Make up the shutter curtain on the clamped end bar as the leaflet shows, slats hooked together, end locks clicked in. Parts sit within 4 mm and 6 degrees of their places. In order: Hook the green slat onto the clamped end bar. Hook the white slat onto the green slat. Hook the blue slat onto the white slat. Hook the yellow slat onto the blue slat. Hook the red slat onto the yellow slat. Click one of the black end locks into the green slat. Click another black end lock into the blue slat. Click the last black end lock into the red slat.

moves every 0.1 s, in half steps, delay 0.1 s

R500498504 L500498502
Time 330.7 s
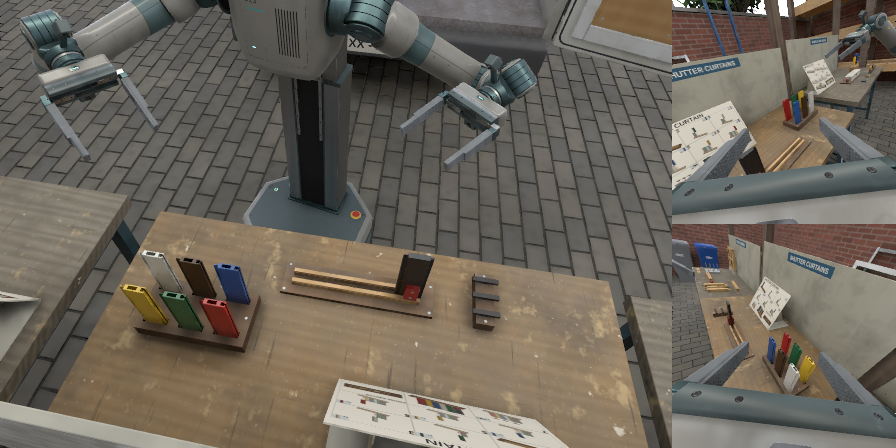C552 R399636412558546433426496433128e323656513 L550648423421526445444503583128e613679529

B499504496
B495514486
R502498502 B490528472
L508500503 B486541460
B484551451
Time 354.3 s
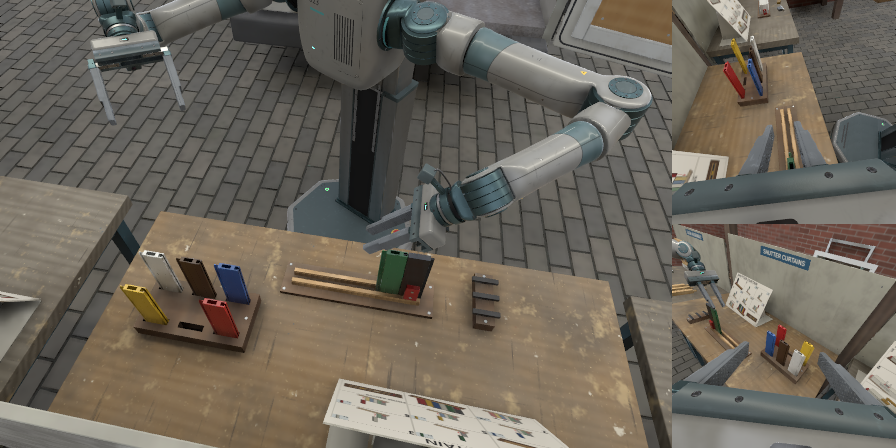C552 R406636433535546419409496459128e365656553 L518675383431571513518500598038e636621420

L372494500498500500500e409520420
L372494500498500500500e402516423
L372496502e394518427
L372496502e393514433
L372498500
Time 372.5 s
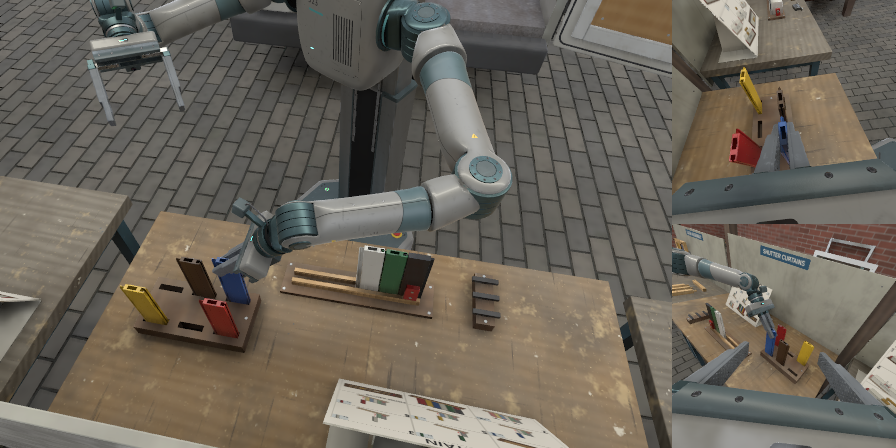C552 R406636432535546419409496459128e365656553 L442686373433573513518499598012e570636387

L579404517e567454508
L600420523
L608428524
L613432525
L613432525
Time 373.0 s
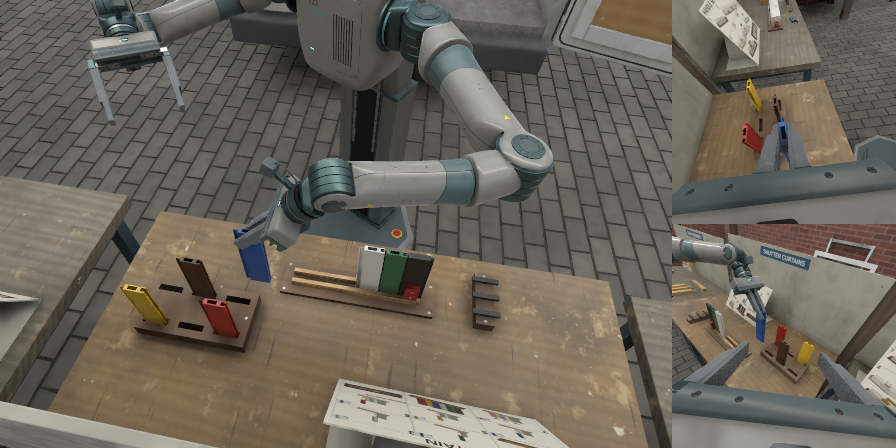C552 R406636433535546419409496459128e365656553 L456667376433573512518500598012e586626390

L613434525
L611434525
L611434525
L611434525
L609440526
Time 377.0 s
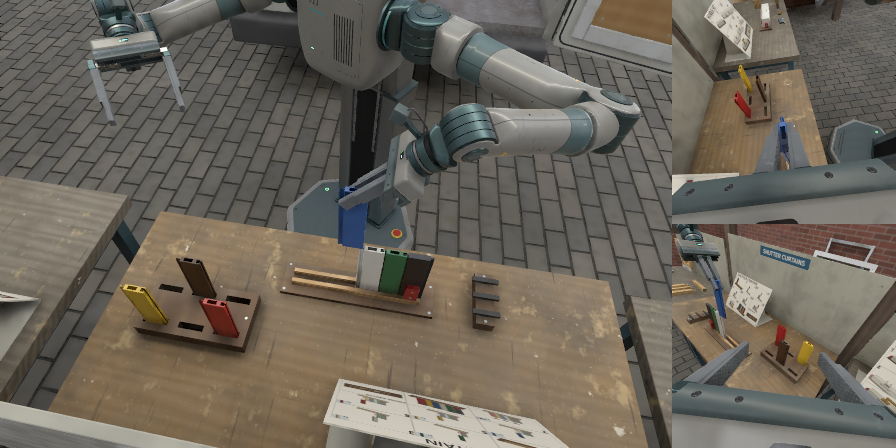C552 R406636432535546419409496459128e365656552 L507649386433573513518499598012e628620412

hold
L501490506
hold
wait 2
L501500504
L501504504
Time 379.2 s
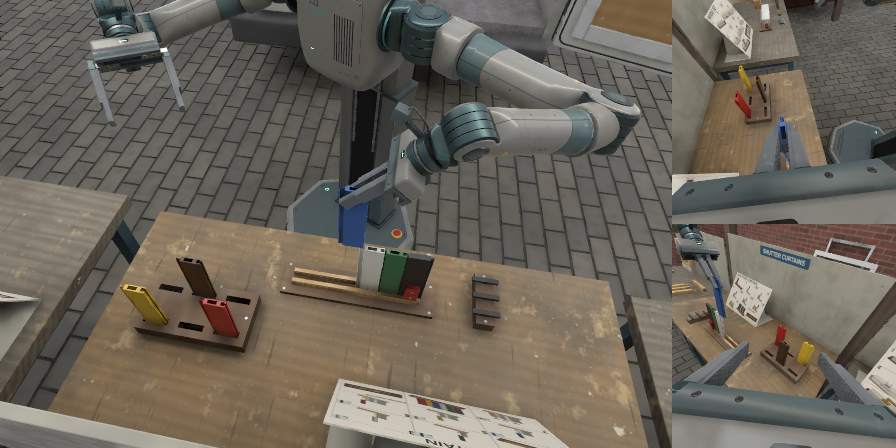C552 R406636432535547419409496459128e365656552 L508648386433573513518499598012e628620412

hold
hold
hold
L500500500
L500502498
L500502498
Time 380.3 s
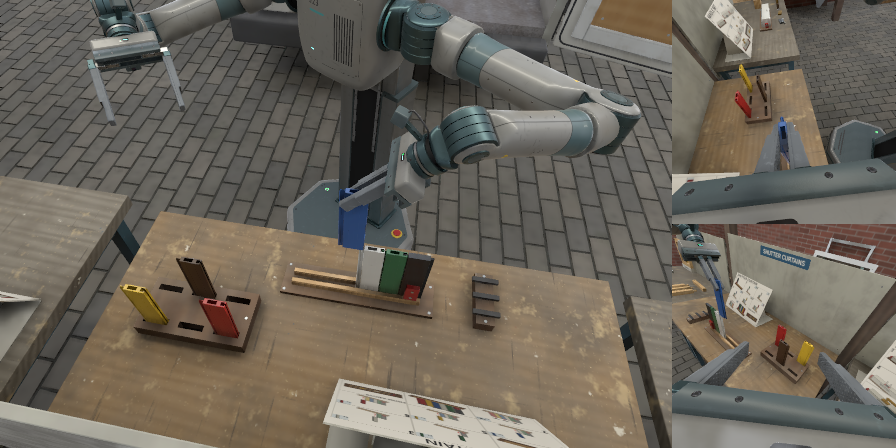C552 R406636432535546419409496459128e365656553 L508649385433573513518499598012e628620412

L501508504
L500504502
hold
hold
hold
L501522504
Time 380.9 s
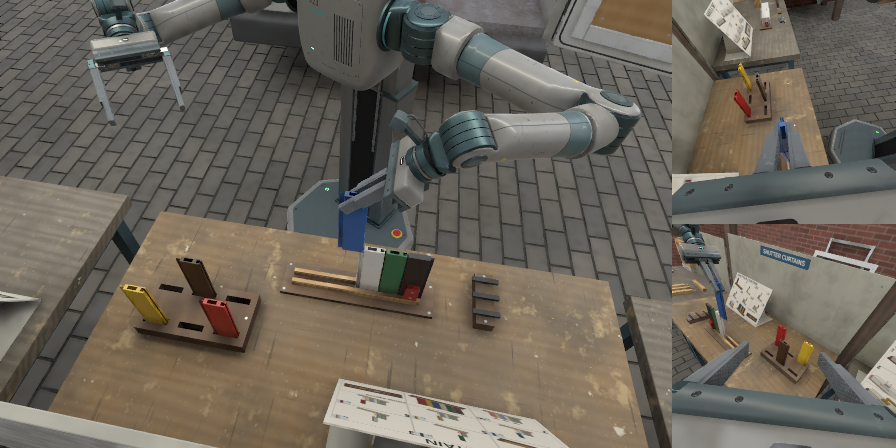C552 R406636432535546419409496459128e365656553 L508651385433573513518499598012e628621412

L501548504
L501576504
L501590504
L501600504
L501602504498500498500
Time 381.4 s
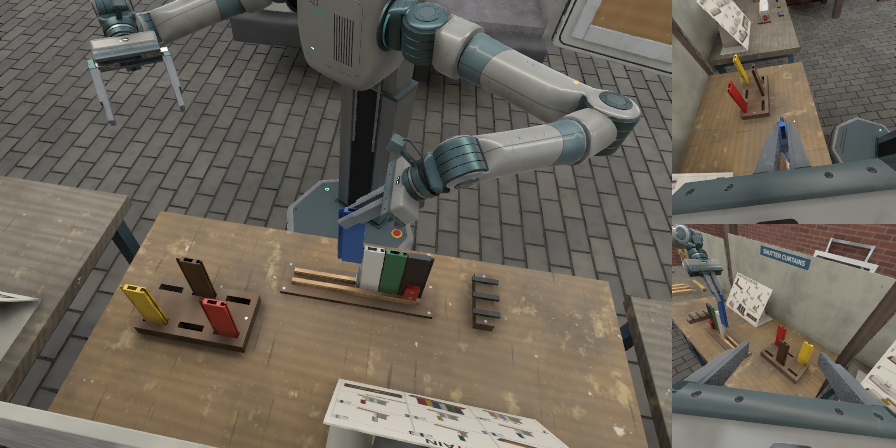C552 R406636432535546419409496459128e365656553 L508665386433573513519499598012e629622414

L501600504
L499594506
L501580504
L501564504
L500548502
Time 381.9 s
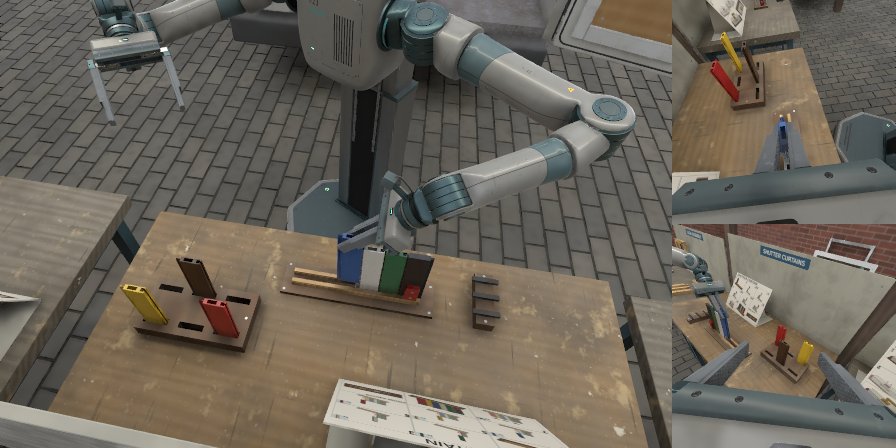C552 R406636432535546419409496459128e365656553 L508687386433573513519500598012e629625414

L500536502
L500524502
L501514504500500500526
hold
hold
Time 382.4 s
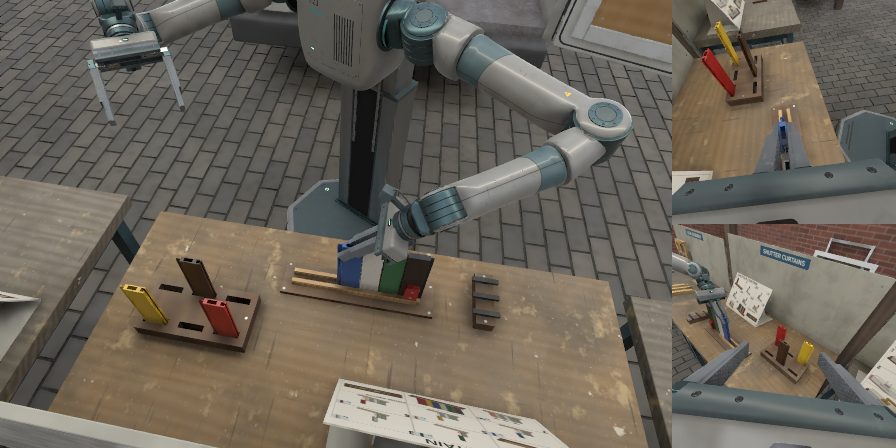C552 R406636432535546419409496459128e365656553 L508694386433573513519500598027e628627413

L500498502
hold
hold
hold
L493474503
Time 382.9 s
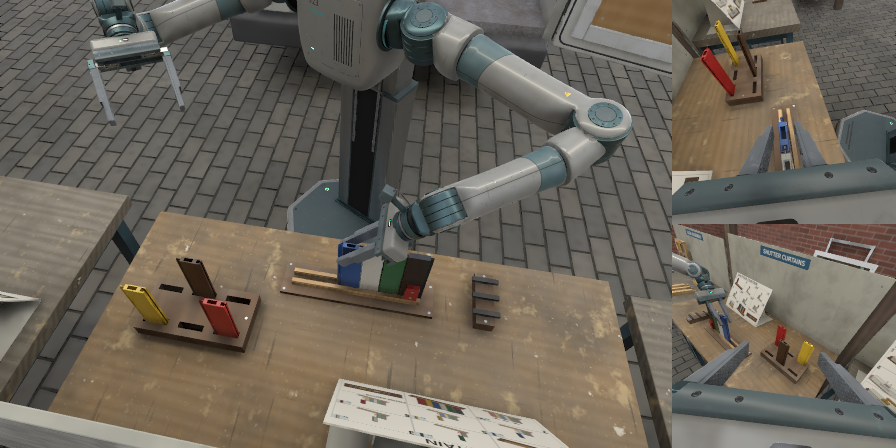C552 R406636432535546419409496459128e365656553 L508694386433573513519500598038e628627413

L483448505
L471418508
L458404506
L434414496
L408436487
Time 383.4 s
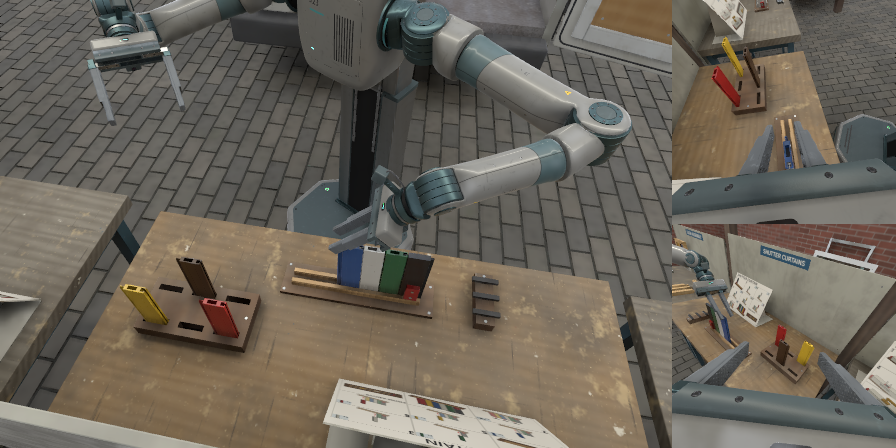C552 R406636432535546419409496459128e365656553 L502680386433574513518500598038e626626411

L390466478500500502500
L383486474
L381494472e391520440
L381496472498500502500e385516445
L381496472e385514451
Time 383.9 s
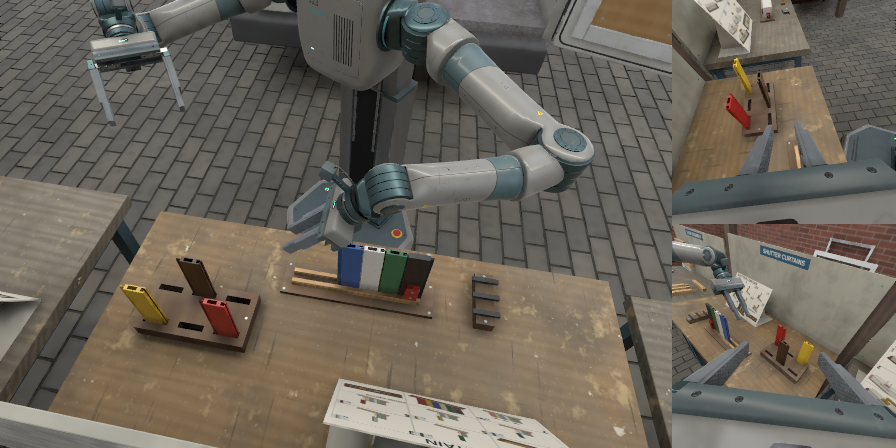C552 R406636432535547419409496459128e365656552 L477674381433573513519499598038e606630398

L381498472e384512457
L380498470498498502500
L380496470
L380496470
L380496470498500502500
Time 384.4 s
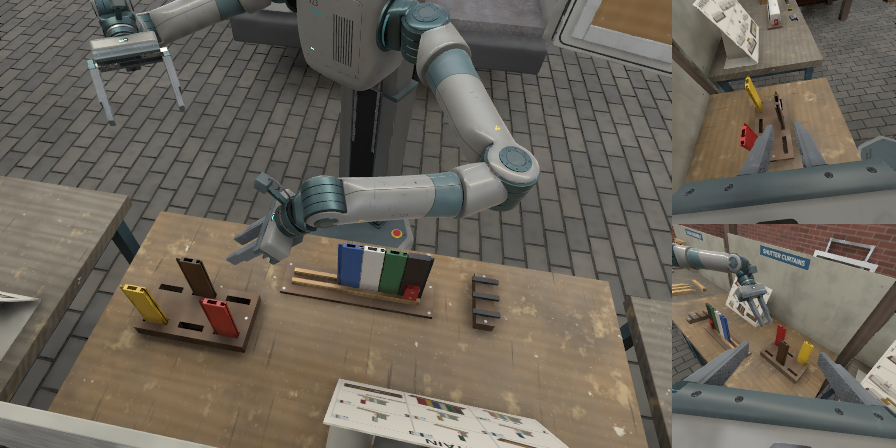C552 R406636432535546419409496459128e365656553 L450674374432572513519499598038e580633388

L380496470
L382498470e373504496
L382498470498498502500e368498501
L382498470e367498509
L382496470498498502500e363500518
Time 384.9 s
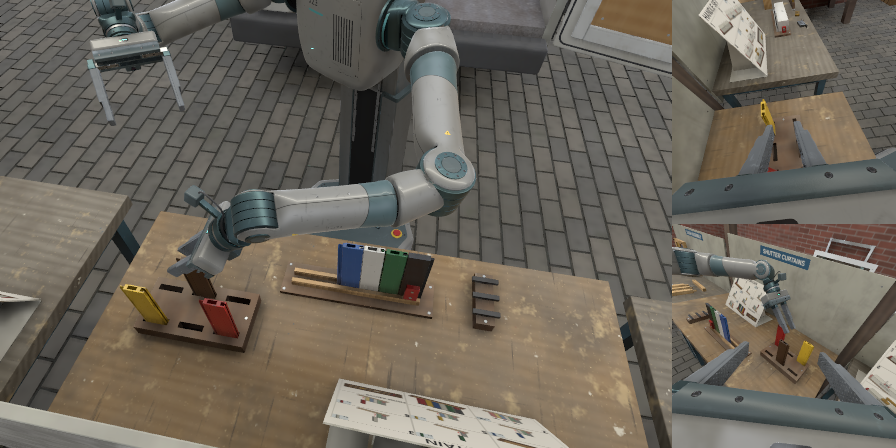C552 R406636432535546419409496459128e364656553 L423674366432572514519499598038e552634386

L384500469498498502500e361498527
L391510472
L404522478498498502500
L432530487
L462534493
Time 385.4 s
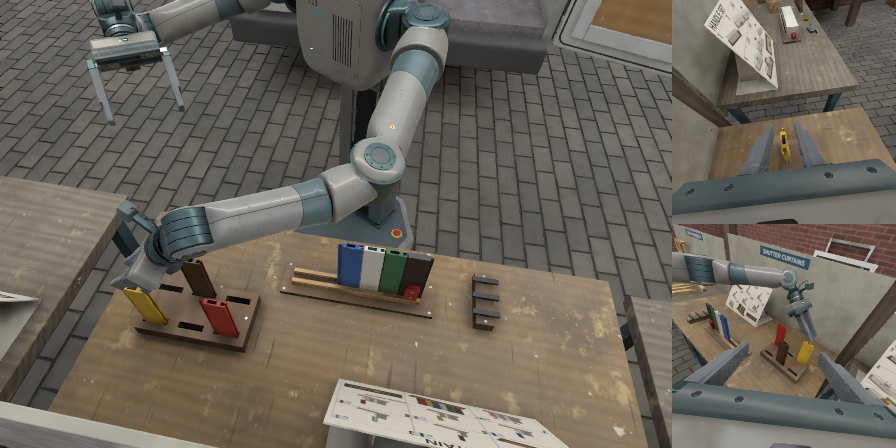C552 R406636433535546419409496459128e364656553 L398676360431571514519499598038e522633392

L485528497
L498518500
L502508502
hold
hold
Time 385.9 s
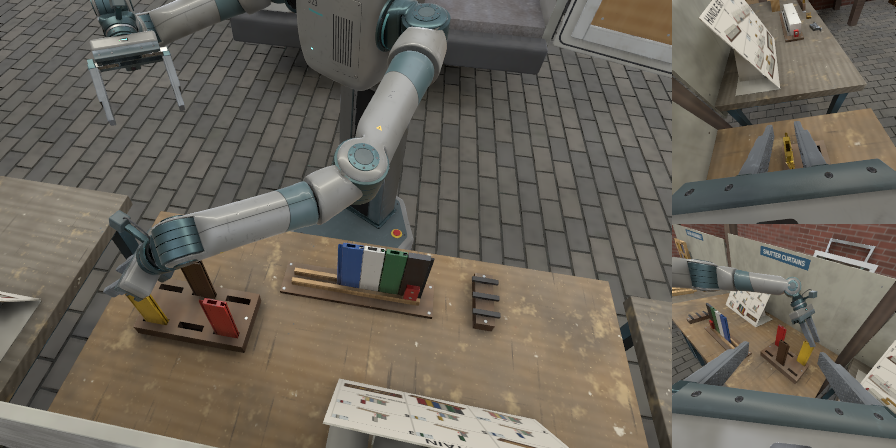C552 R406636433535546419409496459128e364656553 L394681360431571513519500598038e515636395

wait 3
L506498501
hold
L506498501
hold
hold
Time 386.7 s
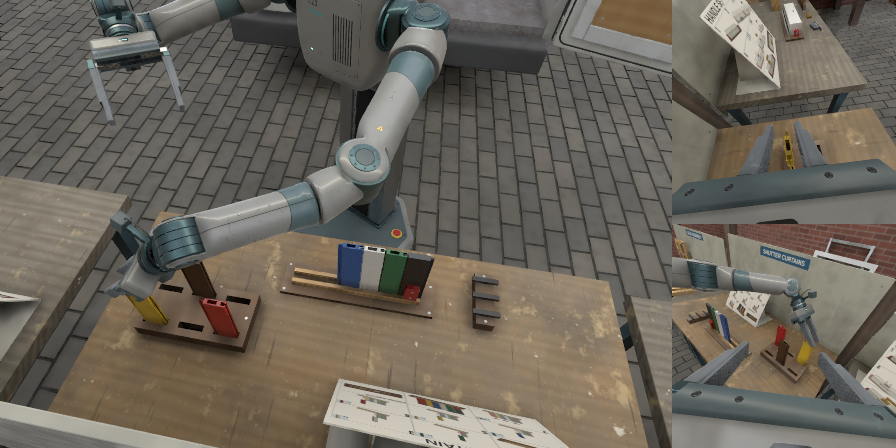C552 R406636433535546419409496459128e364656553 L394681360431571513518500598038e515636395

hold
L505516503500500502497
L507536503500500502491
L511552502
L511554502500502500497
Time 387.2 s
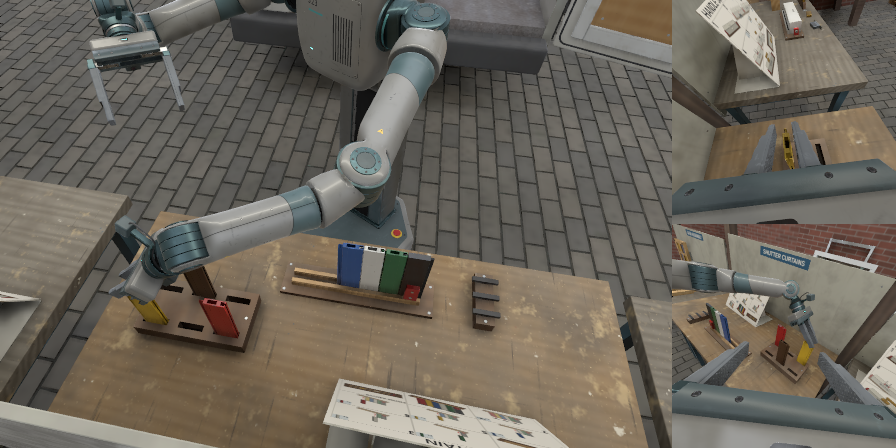C552 R406636433535546419409496459128e364656553 L395685360430570513518500598029e516638395

L509546502
L505534505
L503518504
hold
hold
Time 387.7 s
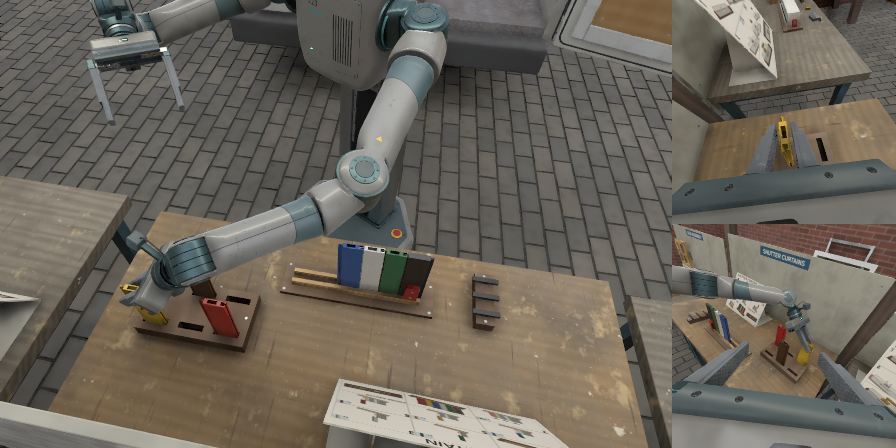C552 R406636433535546419409496459128e364656553 L396694360430570514519500598026e516644396

L503498504500500500474
hold
hold
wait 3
L502472502
L502442502e493464495
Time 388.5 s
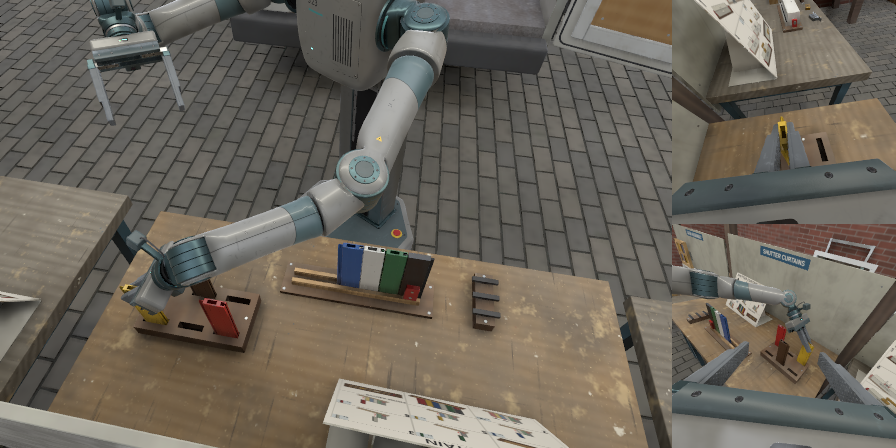C552 R406636433535546419409496459128e364656553 L396694360430570514519500598012e516644396

L502406502
L503384504500500500500
L503374504
L503370504
L509370502
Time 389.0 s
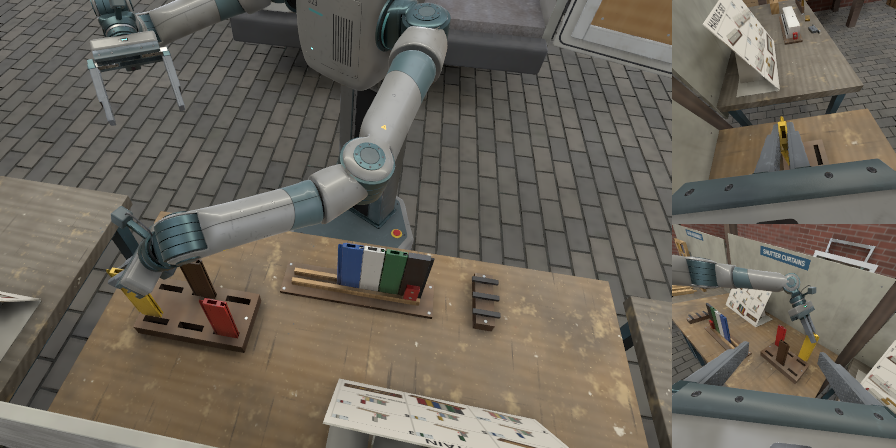C552 R406636433535546419409496459128e364656553 L396675360430570514519500598012e517633393

L517370505e499430496
L539378511e526436489
L561392519e555448481
L587418528e591470474
L606442531e609484473
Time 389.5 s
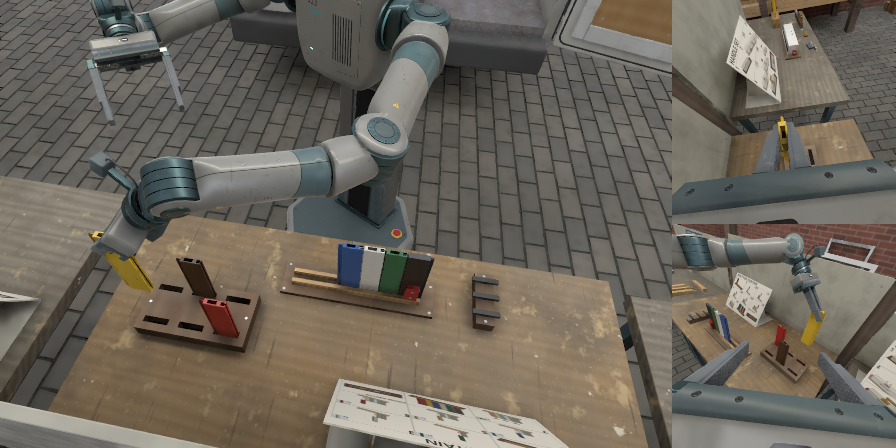C552 R406636433535546419409496459128e365656553 L401648361430571513519500598012e523618391

L621470534
L625486537
L628496539
L626498539
L626498539
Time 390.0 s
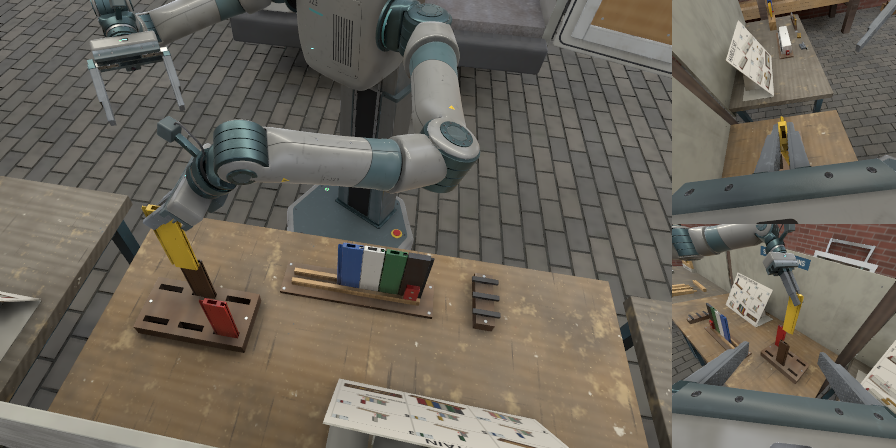C552 R406636433535546419409496459128e365656553 L426640368430570513518501598012e552617385

L626500539e620506509
L625500537
L625500537
L625500537502500500500
L626500539
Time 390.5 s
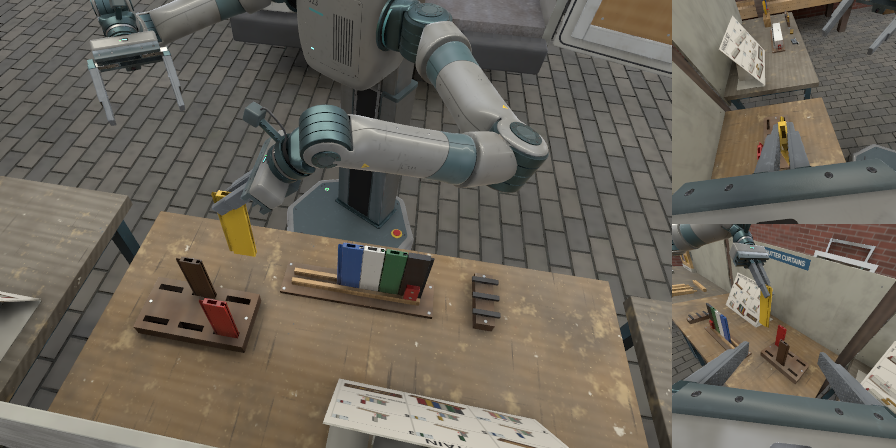C552 R406636433535546419409496459128e365656553 L454640376430570513519500598012e580619388

L626498539
L623498537
L617502536
L608504534
L589508528
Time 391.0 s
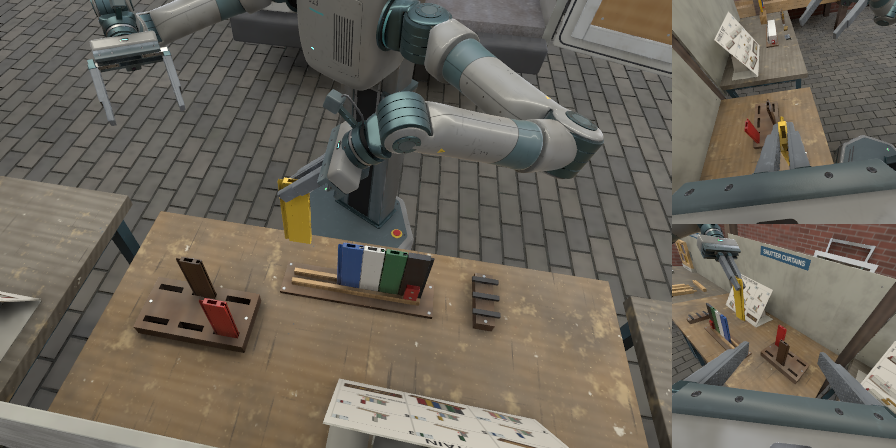C552 R406636433535546419409496459128e365656553 L482640384430570513518500598012e607620398

L567512522
L539516513
L516518507
L503516504
L498510502
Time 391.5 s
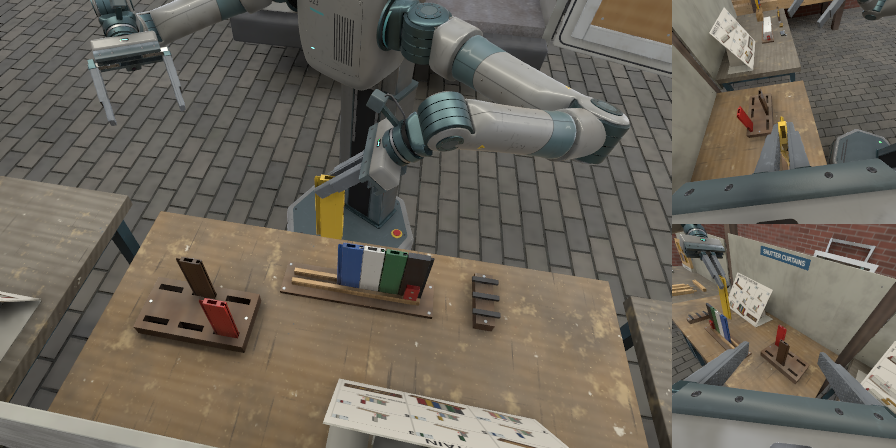C552 R406636432535546419409496459128e365656553 L496643388430570513519500598012e620621406

L500504502
hold
hold
hold
hold
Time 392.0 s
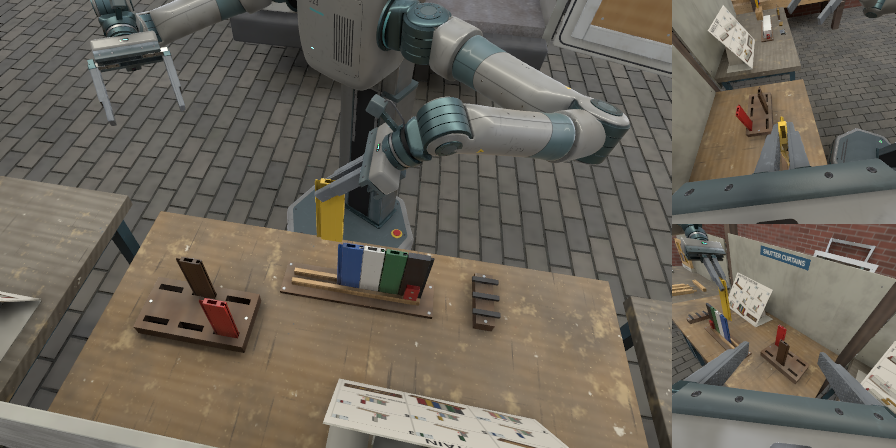C552 R406636432535546419409496459128e365656553 L496645388430570513519500598012e621621406

hold
L499496504
L497496505
hold
L497498505
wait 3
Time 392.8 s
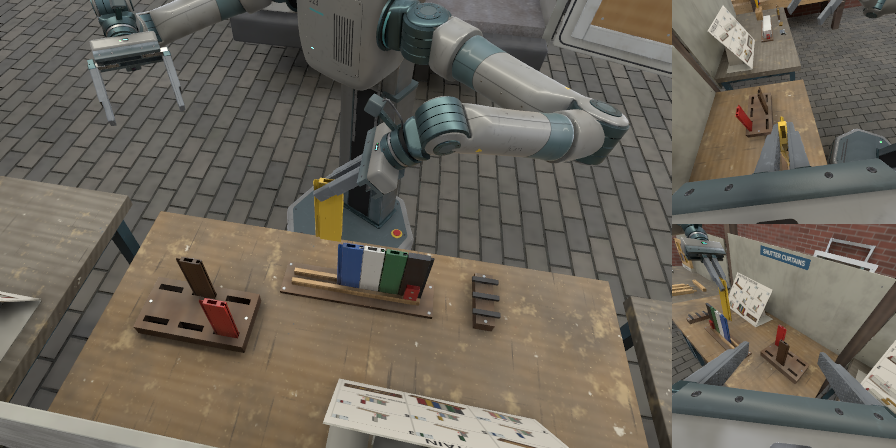C552 R406636432535546419409496459128e365656553 L495645388430570513519500598012e620621406

L502504502
L506510501
L506514501
L503512504
L501512504
L499512504
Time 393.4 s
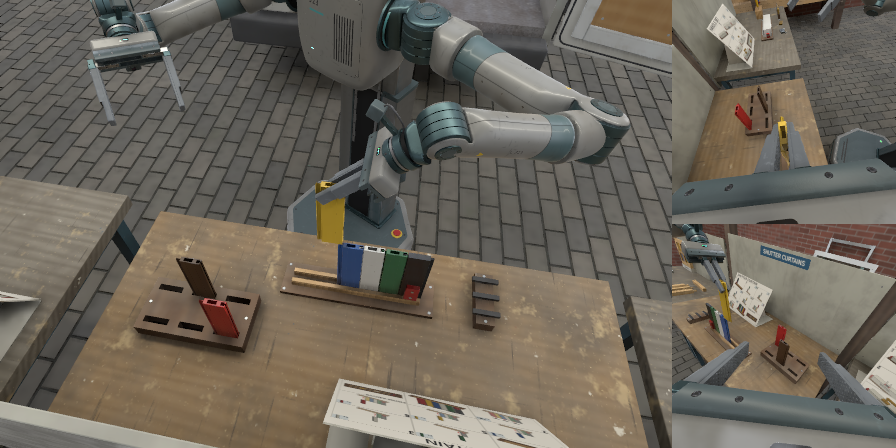C552 R406636432535546419409496459128e365656553 L496647388430570513519500598012e621621407

L499514504
L501514504
hold
L500516502
hold
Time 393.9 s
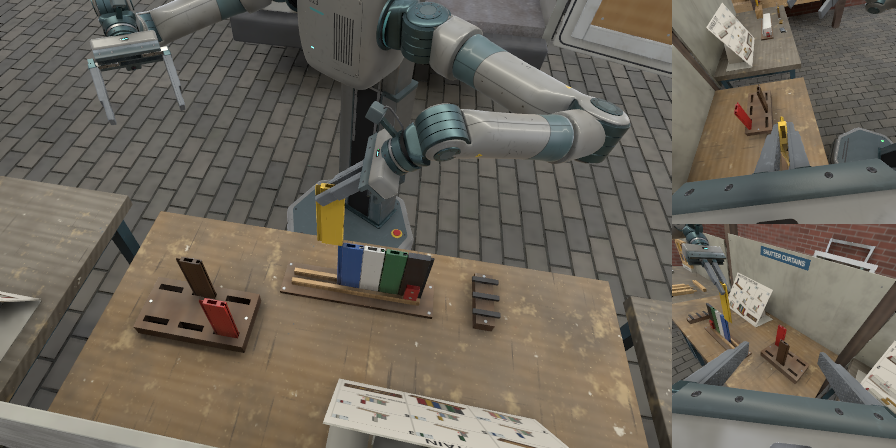C552 R406636433535546418409496459128e365656553 L496648388430570513518500598012e621622407

hold
L500504502
L500496502
L500490502
L500486502
hold
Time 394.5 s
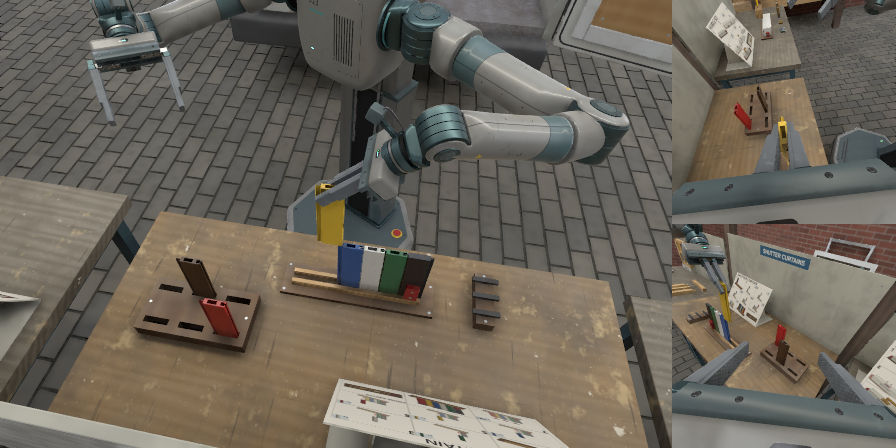C552 R406636432535546419409496459128e365656553 L496648388430570514518500598012e621622407

hold
L499496504
hold
hold
L499500504
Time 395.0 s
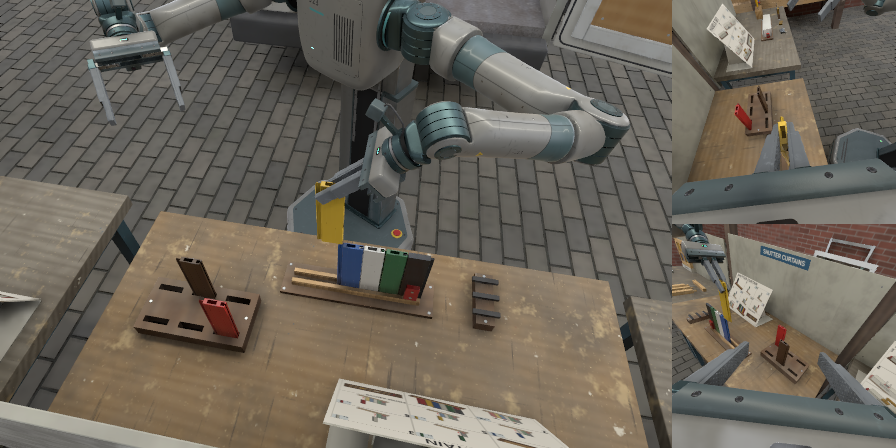C552 R406636432535546419409496459128e365656553 L496647388430570513519500598012e621621407

L497500507
L497502507
L499502506
L501506504
L501510504
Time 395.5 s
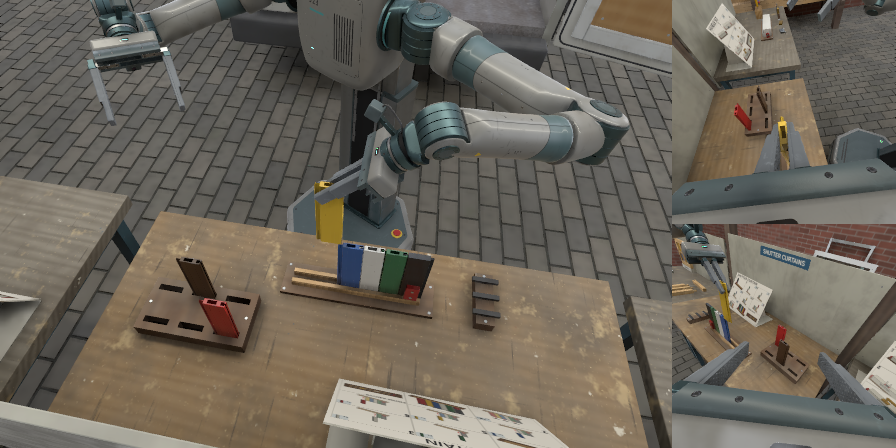C552 R406636432535546419409496459128e365656553 L496648389430570513519500598012e621622407

L501514504
L501514504
L500516502
hold
hold
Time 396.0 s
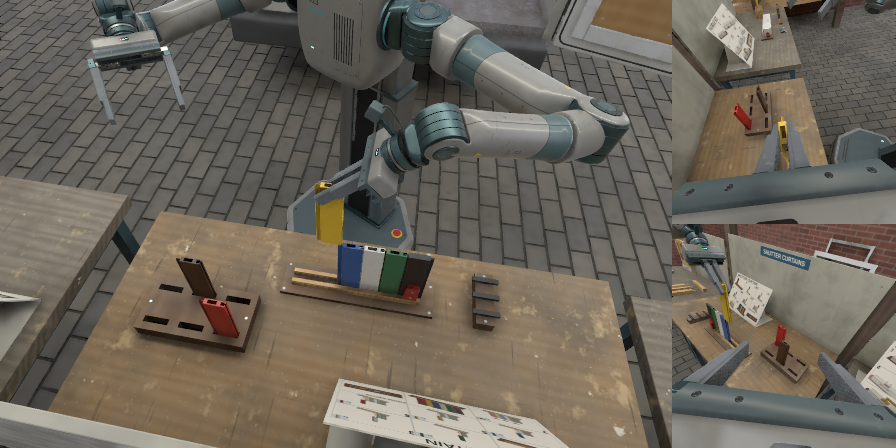C552 R406636433535546418409496459128e365656553 L496648389430570513518500598012e621622407

hold
hold
hold
L501504504
L501496504
L500490502
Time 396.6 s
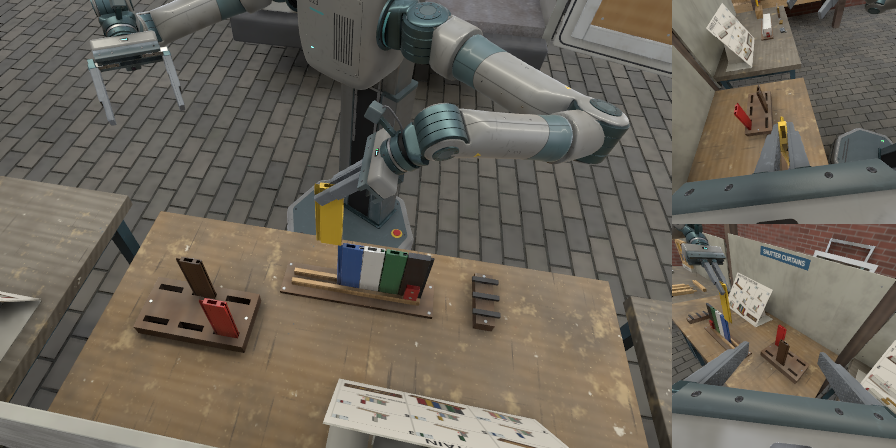C552 R406636433535546419409496459128e365656553 L496648389430570513518500598012e621622407

L500486502
hold
hold
hold
hold
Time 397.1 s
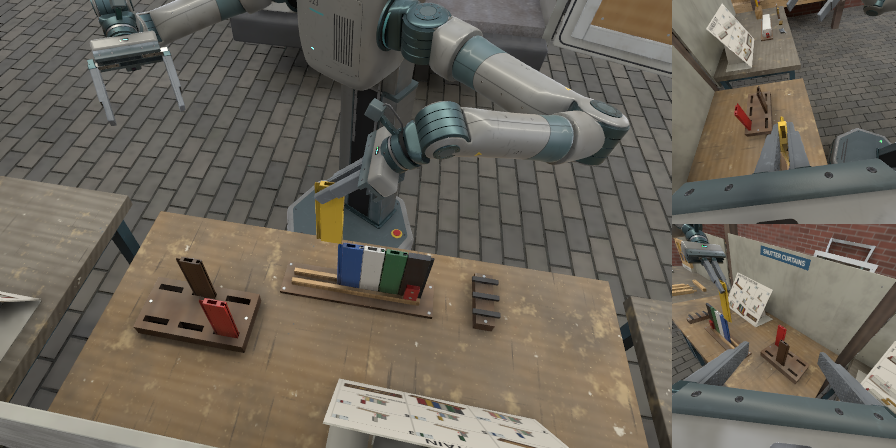C552 R406636432535546419409496459128e365656553 L496647389430570513519500598012e621622407

hold
L500500500
L502500498
L502502498
L502502500
L500506502
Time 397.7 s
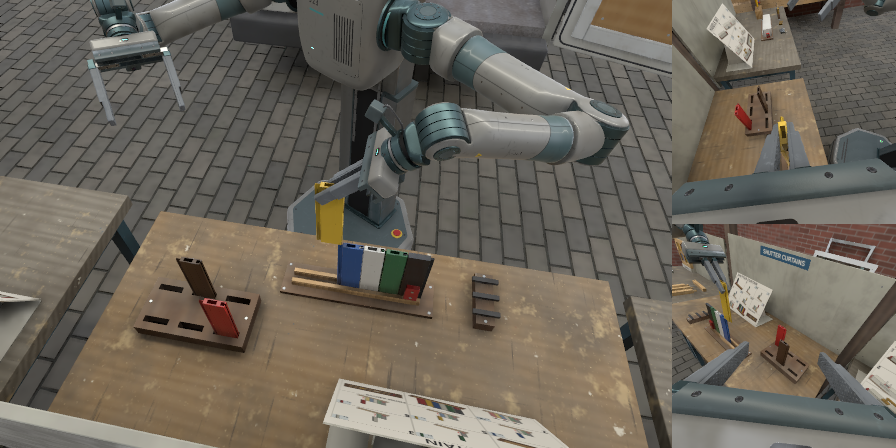C552 R406636432535546419409496459128e365656553 L496647388430570514519500598012e621622407

L500510502
L500514502
L501514504
hold
hold
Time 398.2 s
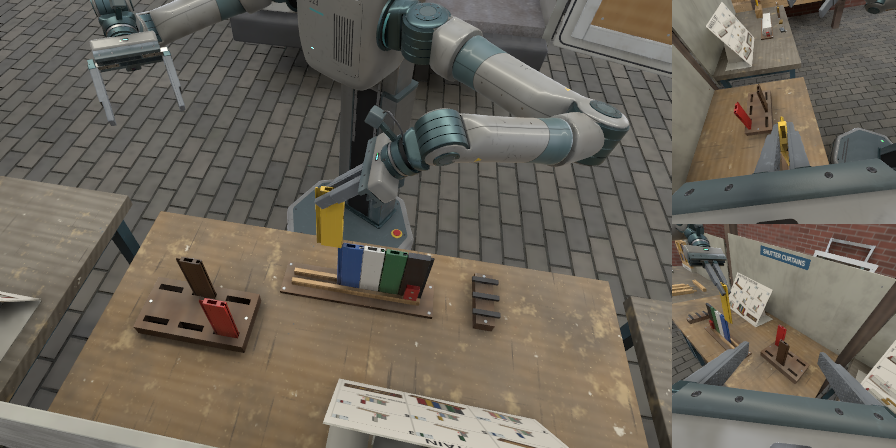C552 R406636432535546419409496459128e365656553 L496650388430570514519500598012e621622407

hold
L498522502
L498550502
L499578504
L501592504
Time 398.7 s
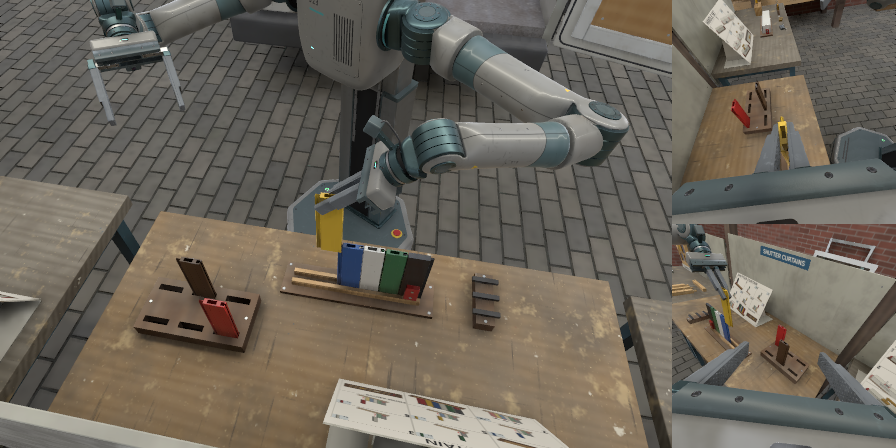C552 R406636432535546419409496459128e365656553 L496656388430570514519500598012e622623407

L501600506e502514502
L501602504e500512500
L501598504
L501594504
L501580504
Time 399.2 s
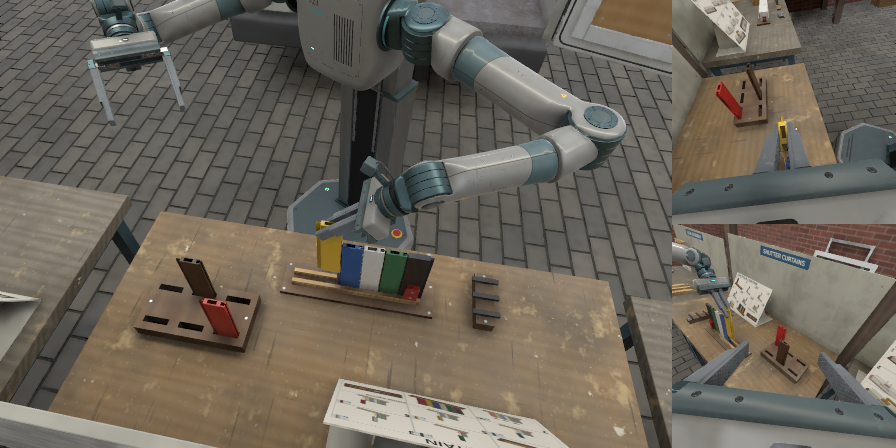C552 R406636432535546419409496459128e365656553 L496679388430570514519500598012e623626408

L501564504
L500548502
L500538502
L500524502
L500514502500500498526
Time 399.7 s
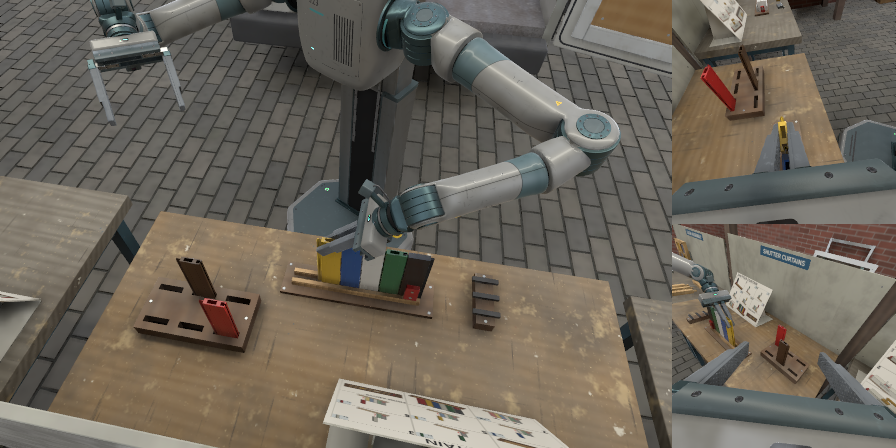C552 R406636432535546419409496459128e365656553 L496692388430570514519500598012e622629408

hold
hold
hold
hold
hold
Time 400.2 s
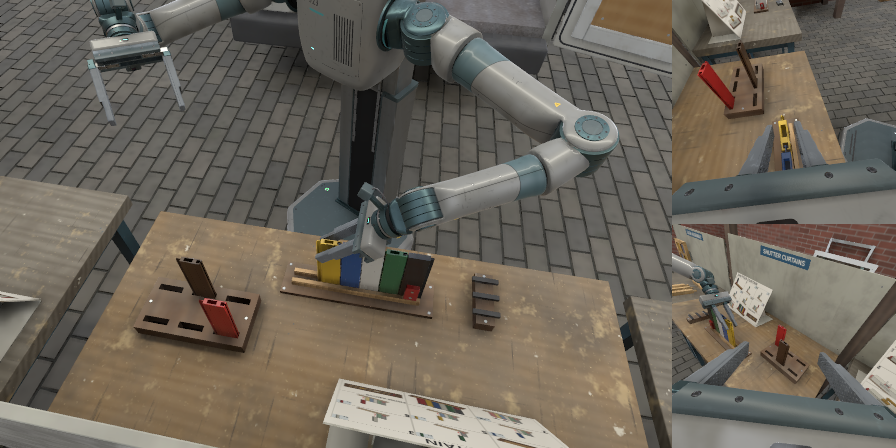C552 R406636432535546419409496459128e365656553 L496694388431571514519500598038e622630408

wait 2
L493474505
L483448505
L471418506
L460406502
L440414483
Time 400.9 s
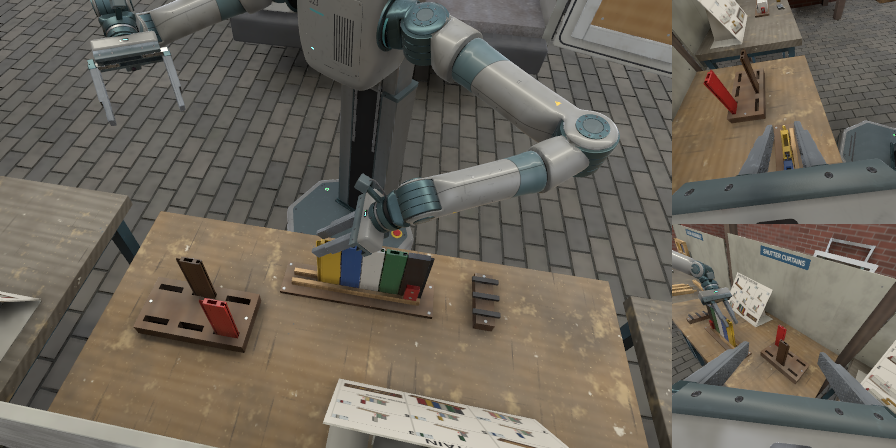C552 R406636432535546419409496459128e365656553 L493686388430571514519499598038e620629407

L421438462e419500448
L407466443
L402486433
L401494430
L401496430498498498500
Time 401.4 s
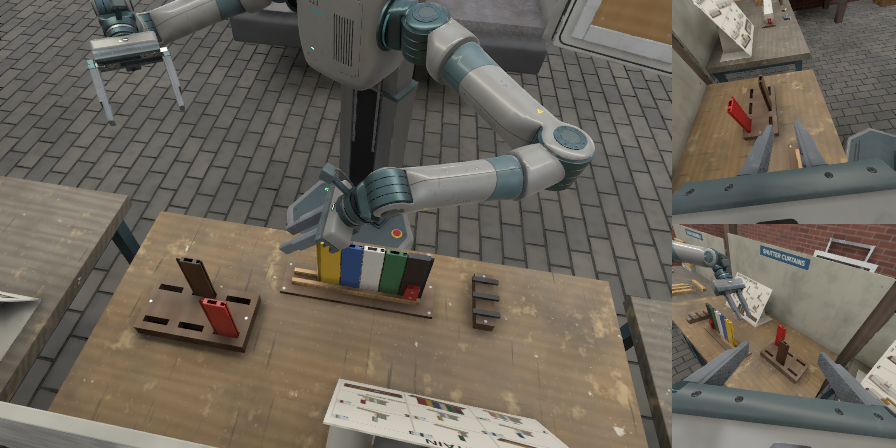C552 R406636432535547419409496459128e365656553 L476674379431571514519499598038e604629397

L403496429
L401498430e381504466
L401498430
L403500429
L408510436
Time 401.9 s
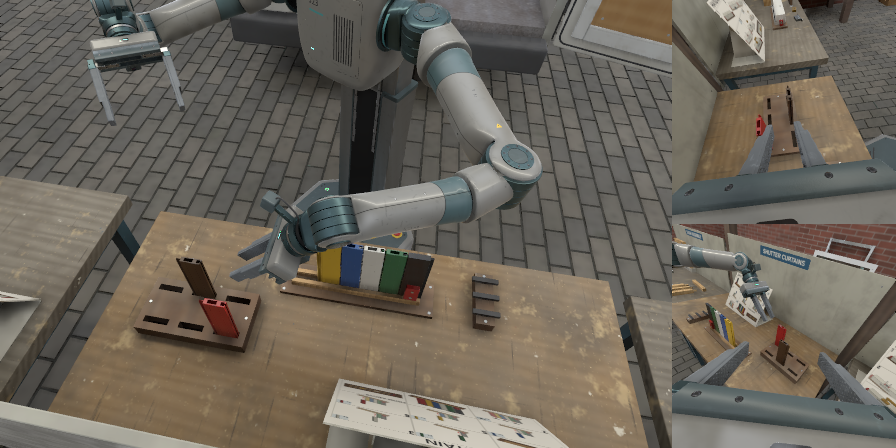C552 R406636432535546419409496459128e364656553 L454674363431571514519499598038e578631388

L418522447
L443534466496498499500
L466536482
L487528494
L496518499
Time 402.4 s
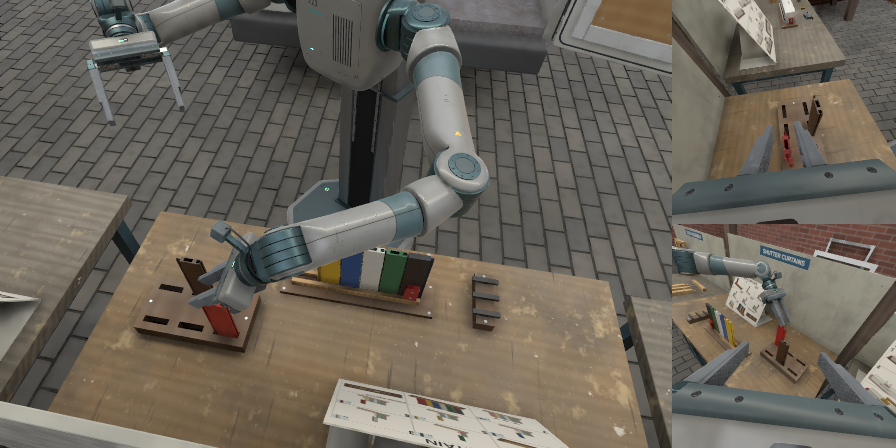C552 R406636432535546419409496459128e364656553 L437679352432572513519500598038e557634386

L500508502
hold
hold
L500498502
hold
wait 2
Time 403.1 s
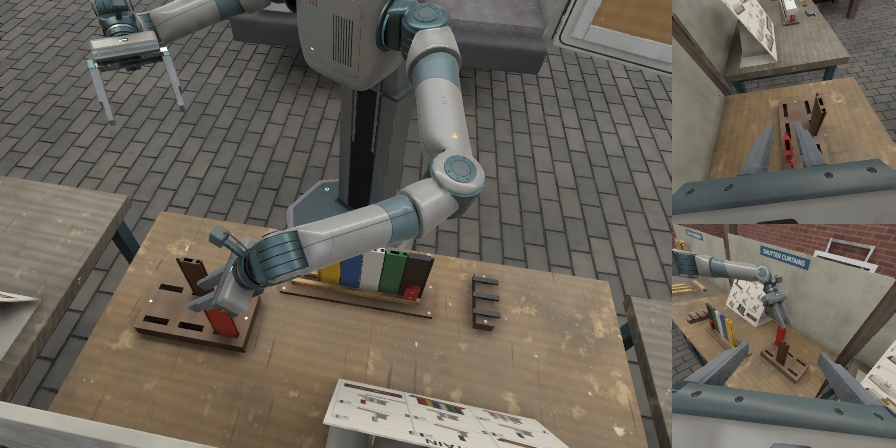C552 R406636433535546419409496459128e364656553 L436681352432572512518501598038e557636386

L502498502
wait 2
L505516503500500500497
L507536503502502500491
L509554502e495524505
L507556503502502500497
L507548503
